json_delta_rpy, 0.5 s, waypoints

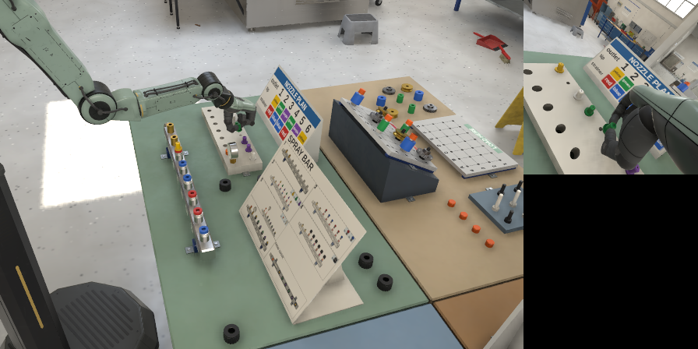R 696 -173 63, 6 -1 -100, 99 -12 7, 1, tips 22 41 128, 25 68 130, 8 53 77, -13 50 68. Base. Camera -339 -1176 977, 60 52 -61, 67 -74 3

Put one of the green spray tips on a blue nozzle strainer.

{"arm": {"position": {"x": -99.1, "y": -18.8, "z": 42.0}, "rotation": {"roll": 0.0, "pitch": 0.0, "yaw": 5.0}, "thumb": {"thumb_x": 1.1, "thumb_y": 7.0, "thumb_z": -3.0}, "index": {"index_x": 1.0, "index_y": -6.7, "index_z": -3.1}, "middle": {"middle_x": 0.0, "middle_y": 0.5, "middle_z": -0.5}, "ring": {"ring_x": 0.0, "ring_y": 1.9, "ring_z": -0.8}}, "base": {"forward": -0.1, "left": 0.0, "turn_left": 0.0}}
